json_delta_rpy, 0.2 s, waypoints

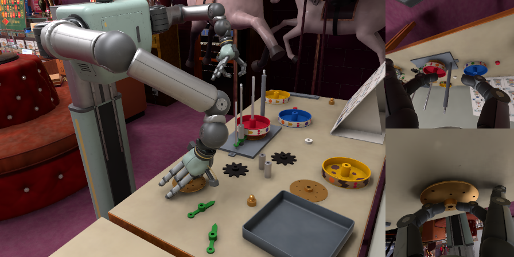R 496 -157 814, -49 9 -87, -31 -95 8, 18, tips 0 -17 129, 23 89 140, 0 18 130, -23 86 141. L 362 413 981, 42 -28 -86, 44 90 -7, 41, tips 0 30 129, 23 -103 129, 0 -29 130, -23 -103 129. Base. Camera 1003 -802 1385, -54 73 -43, 82 57 -6

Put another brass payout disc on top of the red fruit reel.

{"right": {"position": {"x": -0.1, "y": 7.7, "z": 28.2}, "rotation": {"roll": -0.1, "pitch": 0.1, "yaw": -3.0}, "grip": 0.02, "thumb": {"thumb_x": 0.0, "thumb_y": 17.0, "thumb_z": -11.8}, "index": {"index_x": 0.0, "index_y": -0.7, "index_z": -0.1}, "middle": {"middle_x": 0.0, "middle_y": -25.0, "middle_z": -16.0}, "ring": {"ring_x": 0.0, "ring_y": -3.0, "ring_z": 1.0}}, "left": {"position": {"x": -0.4, "y": 0.0, "z": 0.3}, "thumb": {"thumb_x": 0.0, "thumb_y": -0.3, "thumb_z": -0.1}, "index": {"index_x": 0.0, "index_y": 0.1, "index_z": 0.1}, "middle": {"middle_x": 0.0, "middle_y": 0.4, "middle_z": -0.2}, "ring": {"ring_x": 0.0, "ring_y": 0.4, "ring_z": 0.5}}, "base": {"forward": 0.1, "left": 0.0, "turn_left": 0.0}}
